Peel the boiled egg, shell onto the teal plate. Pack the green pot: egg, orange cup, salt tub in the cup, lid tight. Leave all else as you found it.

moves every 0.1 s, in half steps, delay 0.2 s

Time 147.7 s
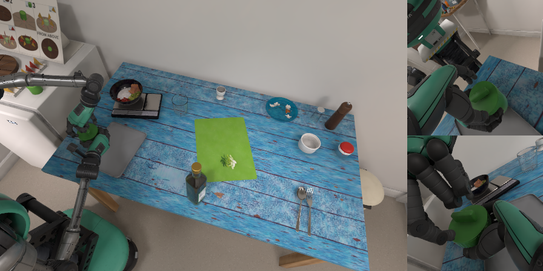C556 R385704384432540561566498575063t513504624i521582625m504584625r488585621l472588610e396702252 L385689381493600503569503572082t515501625i524403626m506405626r490461564l478460558e331627376

Lr500499501
Lr500499501l501501501
hold
hold
Rt504539494
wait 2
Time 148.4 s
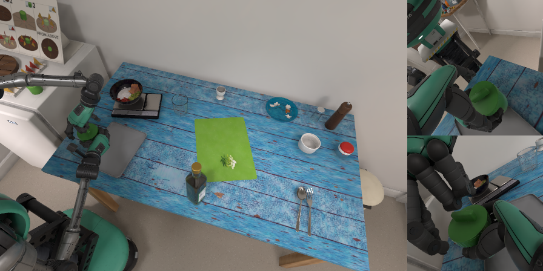C556 R385704384432540561566498575063t514504624i521582625m504583625r488585621l472588610e396702252 L385689381493600503569503572096t515512623i524396625m506394626r490460566l479461559e331627376

hold
hold
hold
hold
hold
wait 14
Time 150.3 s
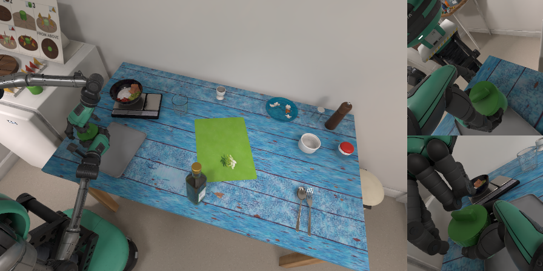C556 R385704384432540561566498575063t515505624i521582625m504583625r488584621l472588610e396702252 L385689381493600503569503572096t515512623i524396625m506394626r490460566l479461559e331627376

hold
hold
hold
hold
hold
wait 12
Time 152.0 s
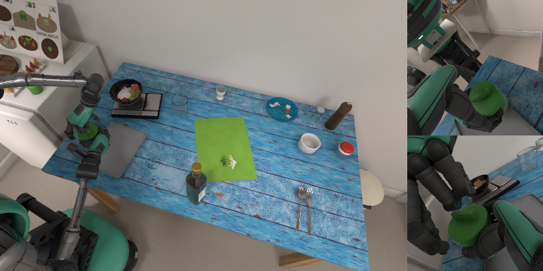C556 R385704384432540561566498575063t515505624i521582625m504583625r488584621l472588610e396702252 L385689381493600503569503572096t515512623i524396625m506394626r490460566l479461559e331627376

L500500496505478497500t500495502i500504501m500504500
L499502494509454495500m500505500e464492521
L497508499506444494500i500502500
L499514503504448495500t500496501
L499522503501468497500t500488502i500502500m500506500r500500498l500500498
L498524501t500501500i500496499m500500499r499500500l500500501
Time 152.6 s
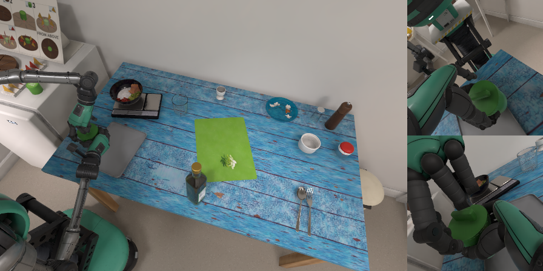C556 R385704384432540561566498575063t515505624i521582625m504583625r488584621l472588610e396701252 L385691381494600506538496592090t515506625i523404627m506398626r490460566l479461559e323627380

L498522501t500493501i500497499m500504500r500500499l500500499
L498518501502500499500t500506498i501492497m500498500r500500501l500500501
L498512501t500504499i501495498
Lt500502499i500494498m500502500
Lt500502500i500494498m499500501
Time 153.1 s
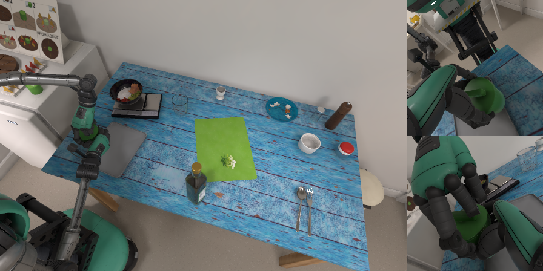C556 R385704384432540561566498575063t515505624i521582625m504583625r488584621l472588610e396701252 L385696381495600506534496594088t515505625i524403627m507400625r490460566l479461559e322630381

Li501493497m499500500
Lt500498500i501496499m499504501
Li500499499m499505500
L501500497m499506500
Lt500497499i500502499
Li500503500m499506501
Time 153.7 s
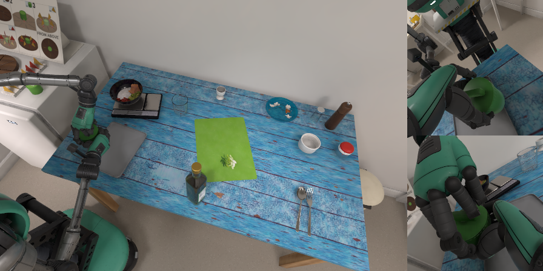C556 R385704384431539561566497575063t514505624i521582625m504583625r488584621l472588610e397701252 L385696381495600506534497594087t515503625i524400626m507401625r490460566l479461559e322630381

Lt500502500i500504500m499506501
L500502500500504500500t500502500i500505500
L500502500499532503500i500504500e526492485
L501502502499560503500i500504500
L502500499499574505500i500504500m500505500
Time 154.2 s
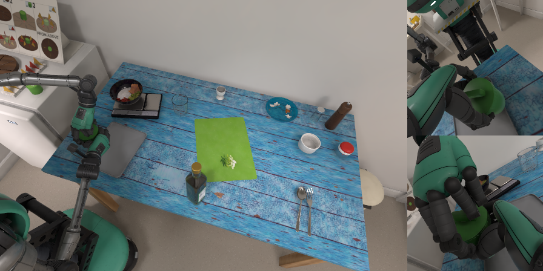C556 R385704384431539561566497575063t514505624i521582625m504583625r488585621l472588610e397701252 L385696381495600505538497593084t515504624i523406626m507404625r490460566l479461559e324630380

L500500500499572505500i501500500m500505500
L500498500499546503500i500499500m500505500e521506488
Lt500491501i500504500m500503500
Lt500476501i499512500m501510499r500500498l500500498
Lt500461499i499519500m501517498r500500497l501500497
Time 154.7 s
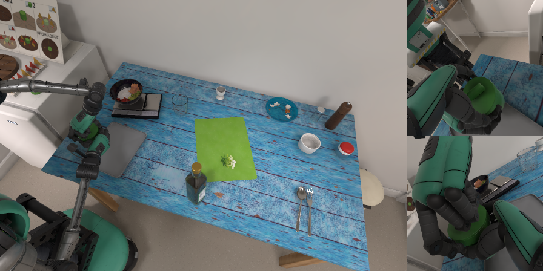C556 R385704384432540561566498575063t517505624i521582625m504583625r488584621l472588610e396701252 L385696381495600506579501561081t516504624i524407625m505409625r490460566l479461559e331631375

Lt499470499i499515500m500514498r500500498l501500498
Lt499492501i500505501m500504500r500500501l500500501
Rt499538494r500495499 Lt500503499i500499500m500499500r500500502e498510501
Lt500504500i500498500m500498500r500500502
L500500500500498500500t500504500i500498500m500498500l500500501
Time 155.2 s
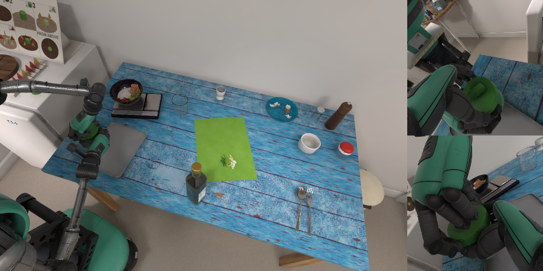C556 R385704384432540561566498575063t517505624i521582625m504583625r488584621l472588610e396701252 L385696381495600506579500561077t517501625i524408625m505409625r490460564l479461558e331631375

L500500500500496500500t500503500i500497500m500497500
L500500500500492500500t500504500i500494500m500494500
L500498500502470499500t499503500m501493500
L500498500502448496500t499500500m501495500
L498500501504434495500t499498500m501498500
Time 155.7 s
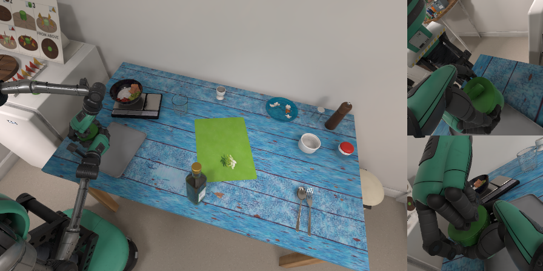C556 R385704384432540561566498575063t516505624i521582625m504583625r487584621l472588610e396701252 L385696381494600506575500566090t517508624i524401625m505403625r490460566l478461559e330632376

L500500500502436496500e455502521
L500498500501460497500
L500498500501486497500t499500500m500501500
hold
Lm499503500
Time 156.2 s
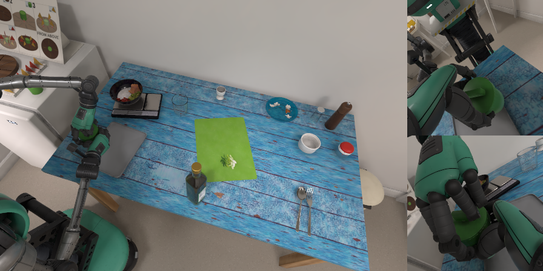C556 R385704384431540561566498575063t515505624i521582625m504583625r487584621l472588610e396701252 L385696381494600506537497593092t516506624i524400625m507398625r490460566l478461559e322633380

Lt500497500i500503500m499501500
Lt500495500i500505500m499500500
Li500505500
Lt500496500i500505500
Lt500495500i500505500
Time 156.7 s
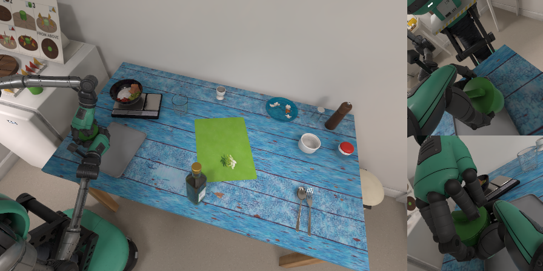C556 R385704384431540561566498575063t515505624i521582625m504583625r487584621l472588610e396701252 L385696381495600506538496593086t515502625i524404625m507398625r490460566l478461559e322633380

Lt500499500i500501500
Lt500486501i500506501m499508501r500500499l501500499
Lt501471500i499514501m499516501r500500497l501500497
Lt502460496i499520500m499522499
L500500500500498500500i499520500m499521499r500500497l501500497
Lt503461495i499524499r500500497
Lm499513500l500499498
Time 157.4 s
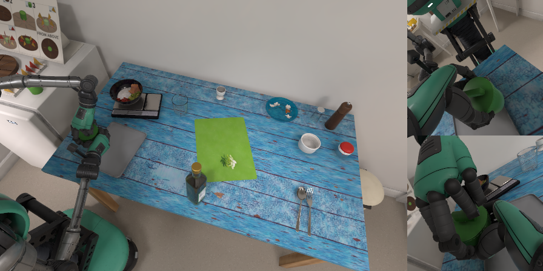C556 R385704384431539561566498575063t514505624i521581625m504583625r487584621l472588610e396701252 L385696381495600506538496593076t515497625i524407625m507405625r490460563l479461557e322633380

L499500498500504500500r500500497l500500498
L501500497499520503500i498524499l500500498
L501500497499538503500r500499497l500499498
L501500497499546503500
L499500498498548504500
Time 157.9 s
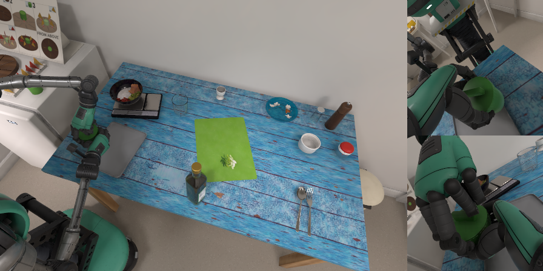C556 R385704384432540561566498575063t515504624i521581625m504583625r487584621l472588610e396701252 L385696381494600506546497589076t516497625i524407625m507406625r490460559l479460553e325633379

L499500498498550504500r499499499l500499499e529492483
L499500498498548504500
L499500498499530503500
Lt500461494r500499499
hold
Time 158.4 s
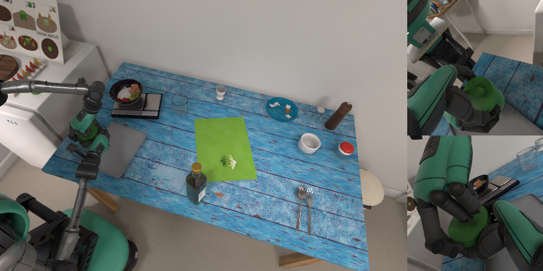C556 R385704384432540562566498575063t515504624i521581625m504583625r487584621l472588610e396701252 L385696381495600506578500562076t517497625i523407625m507406626r490459557l478458552e331632375

hold
L499500498500500500500t498470498i499518500m500509500r500499499
L499500498500496500500t499490500i500506500m500503500r500499500
L499500498500494500500t500501500i500499500m500499500r500501500
Lt501501500i500498500m500498500r500501500
L500500500500496500500t501501500i500498500m500498500
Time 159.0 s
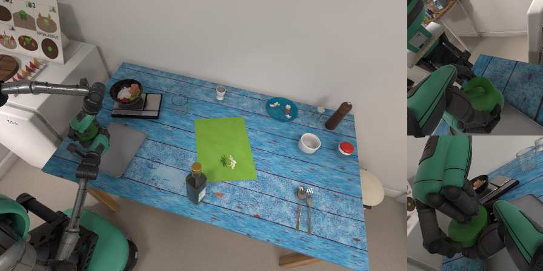C556 R385704384432539562566498575063t515504624i521581625m504583625r487584621l472588610e396701252 L385696381495600506578500563077t517499625i523407625m507406626r490457556l478458551e331632375

L500500500500492500500t501501500i500498500m500497500
L499500498502470499500t500505500i500495500m500495500r500500502l500501501
L498498501502448496500t499506500i500496500m500497500r500501504l500501504
L499498503504436495500t498504500m500498500l500501503
L499498503502438496500r500501506l501501506
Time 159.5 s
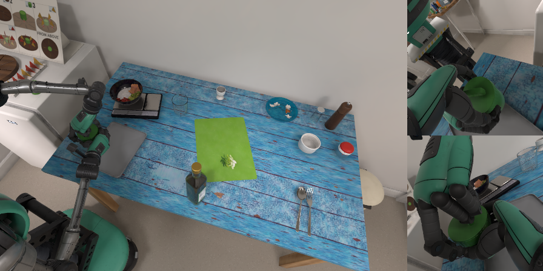C556 R385704384432540561566498575063t515505624i521581625m504583625r487584621l472588610e396701252 L385696380494600506566499575088t517504624i524401625m507401626r490459557l478459552e328634377

L498498501501460497500t499499500l501501504
Rt503539495m500486497 L500500500m499501500r500500504l501501504
Lr500500502
Lm498503500r500500502
Lt500497500i500503500m498500500
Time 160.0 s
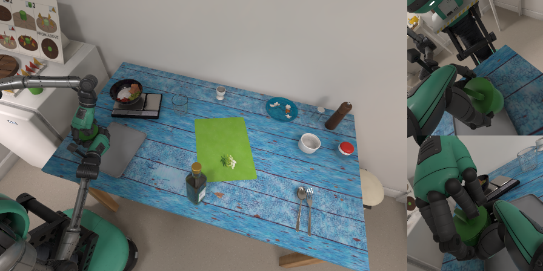C556 R385704384431540561566498575063t514504624i521581625m504583625r487584621l472588610e397701252 L385696381494600506535497593092t515506624i523400625m508398625r490460565l479461559e322635381

Lt500495500i500506500m499500500
Lt500495500
Lt499495500i500505500
Lt499495500i500501500
Lt500493501i500504501m499504501
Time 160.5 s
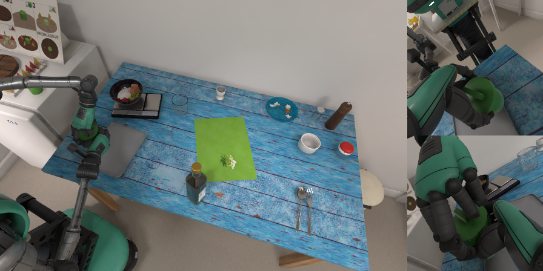C556 R385704384431539561566498575063t515504624i521581625m504583625r487584621l472588610e397701252 L385696381494600506536497593084t516501624i524406625m507397625r490460566l479461560e322635380

Lt501479501i499511501m499512501r500500498l500500498
Lt502465497i499519500m499520500r500500497
Lt502461496i499521500m499522500r500500497l501500497
Lt502462495i499522500m498521499r500500497
Lt502461494i498525499m498514499r500500497l501499497
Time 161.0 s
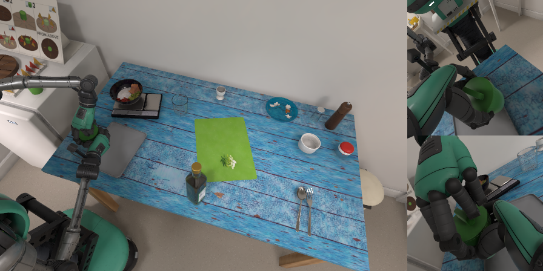C556 R385704384431539561566498575063t514504624i521581625m504583625r487584621l472588610e397701252 L385696381494600506536497593077t515497625i524406625m508403625r490460564l479461558e322635380

Lr500500497
L501500497500502500500r500500497l500500498
L501500497500520500500t503461494r500499497l500500498
L500500496499540503500
L500500496498550504500e536492482
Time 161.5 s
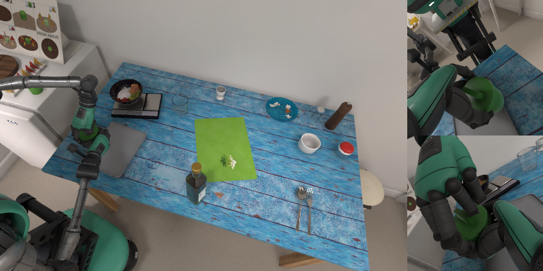C556 R385704384431539561566498575063t515504624i521581625m504583625r487584621l472588610e396701252 L385696381495600505538497593076t516497625i523407625m507405625r490460559l479460554e323635380

L501500497498550504500t500461494r499499498l500499498
L499500498499532503500
hold
Lt498460494i500524499m500512500r500498499l500499499
L499500498
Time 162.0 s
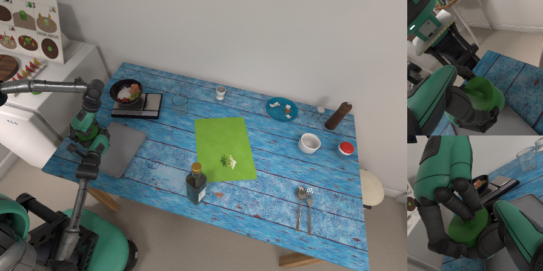C556 R385704384432539562566498575063t515504624i521581625m504583625r487584621l472588610e396701252 L385696381495600506567499574075t518497625i523407625m506406625r490459556l478459551e329634377

L499500498500504500500
L501500497500512500500
L499500498499520503500
L499500498499524503500
L499500498499524503500
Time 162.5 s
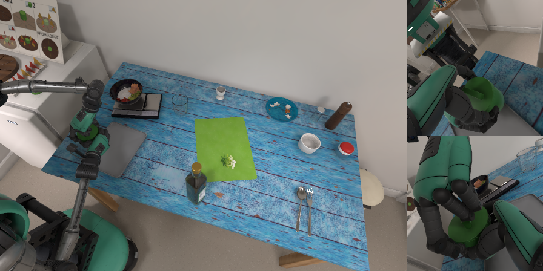C556 R385704384432540562566497575063t515504624i521581625m504583625r487584621l472588610e396701252 L385696381495600506571499570075t516497625i524407625m507406625r490457556l478458551e330634376

hold
L501500497500506500500
hold
Lt498461494
Lt498470497i499518500m500509500
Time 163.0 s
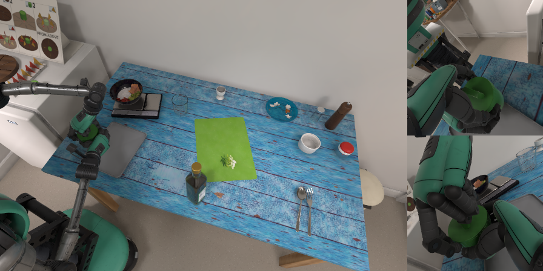C556 R385704384432539562567498575063t515504624i521581625m504583625r487584621l472588610e395701252 L385696381495600506579500561076t517497625i524407625m507406625r490457556l478458551e331634375

L498500497500500500500t499490500i500506500m500503500
L499500498500496500500t500501500i500499500m500499500
L499500498500494500500t500501500
L499500498500496500500t500501500i500498500m500498500
L500500500500496500500t500501500i500498500m500497500
L500500500500492500500t500505500i500495500m500494500r500501501l500501501
L500500500501470497500t499507500r500501502
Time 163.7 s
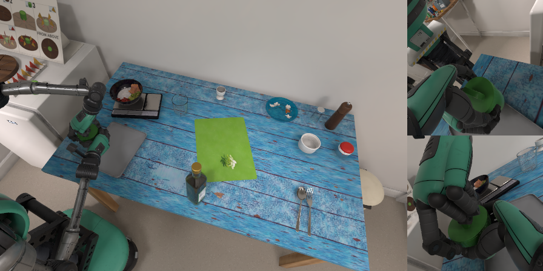C556 R385704384432540561566498575063t515504624i521581625m504583625r487584621l472588610e396701252 L385696381494600506577500564082t517501624i524405625m507404625r490457556l478458551e330634376

L500498500502448496500t499504500m499498500r500502506l500501504e471498517
L498498501504438495500m499501500r500501504
L499498503504438495500t499499500l501501506
L498498501501460497500r500502503
L500500500r500502503l501501504
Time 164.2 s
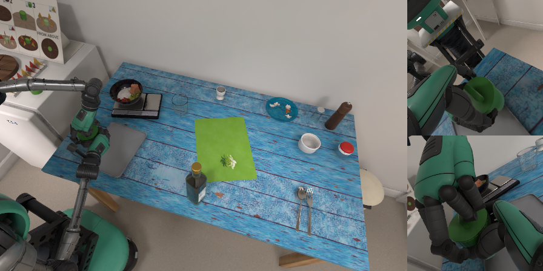C556 R385704384432540561566498575063t515504624i521581625m504583625r487584621l472588610e396701252 L385696381494600507546497589092t516507624i524400625m506400625r490459561l478460555e323635380

Lr500501503
Lm499503500r500500502
Lt500497500i500504500m499501500r500499502
Lt500495500i500506500m499500500
Lt500495500i500506500
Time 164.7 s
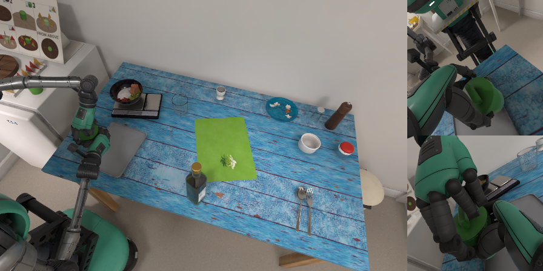C556 R385704384431539561566498575063t515504624i521581625m504583625r487584621l472588610e397701252 L385696381494600506536497593092t515506624i524400625m507398625r490461565l479461559e322635380

Lt500495500i500506500
Lt500495500i500501500
Lt500499500i500502500
Lt500486501i499509501m499508501r500500499l500500499
Lt501472499i499517501m499516501r500500497l500500497
Lt502460496i498523500m499522500l501500497
Lr500500497
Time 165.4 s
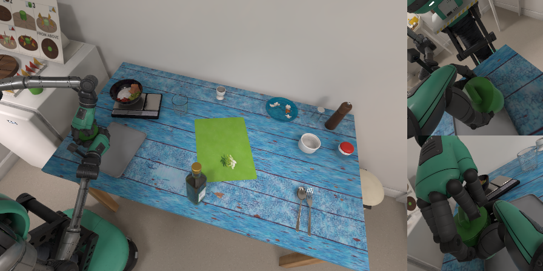C556 R385704384431540561566498575063t515504624i521581625m504583625r487584621l472588610e397701252 L385696381494600506536497593081t515499625i524406625m508398625r490460565l479461559e322635380

Lt502461495i499523499m498521499r500500497l501499498
Li499525499m497513499l500500498
L501500497502502499500r500500497l500500498
L501500497500516500500m498512500l500500498
L501500497499532503500m498512500r500499497l500499498
